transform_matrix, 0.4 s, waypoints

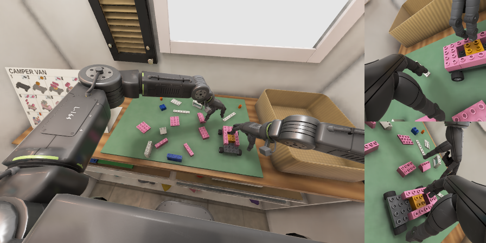R 409 -188 105, 0 -1 -100, 81 59 -1, 74, tips 12 -4 104, 20 83 105, 5 83 105, -9 34 56, -18 33 50. L 529 -86 93, -5 -2 -100, -47 88 1, 75, tips 12 5 105, 19 -80 107, 5 -84 105, -8 -34 54, -18 -33 49. Base. Head 8 51. Camera 129 10 537, 62 9 -78, 15 -99 0
right matrix: -0.591 0.807 -0.003 0.409 0.806 0.591 -0.014 -0.188 -0.009 -0.011 -1.000 0.105; gripper: 0.074; thumb: 0.012 -0.004 0.104; index: 0.020 0.083 0.105; middle: 0.005 0.083 0.105; ring: -0.009 0.034 0.056; little: -0.018 0.033 0.050
left matrix: -0.880 -0.472 -0.047 0.529 -0.472 0.881 -0.019 -0.086 0.050 0.005 -0.999 0.093; gripper: 0.075; thumb: 0.012 0.005 0.105; index: 0.019 -0.080 0.107; middle: 0.005 -0.084 0.105; ring: -0.008 -0.034 0.054; little: -0.018 -0.033 0.049
base: 0.000 0.000 0.000
head: 0.148 0.895

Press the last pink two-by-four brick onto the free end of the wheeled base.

right matrix: -0.497 0.868 0.004 0.455 0.868 0.497 -0.006 -0.093 -0.007 0.000 -1.000 0.093; index: 0.020 0.082 0.105; middle: 0.005 0.084 0.105; ring: -0.009 0.033 0.054; little: -0.017 0.033 0.050
left matrix: -0.492 -0.869 -0.050 0.571 -0.865 0.494 -0.081 0.002 0.096 0.004 -0.995 0.073; gripper: 0.074; thumb: 0.012 0.006 0.105; index: 0.020 -0.083 0.105; little: -0.018 -0.033 0.050
base: 0.000 -0.001 0.000
head: 0.146 0.895
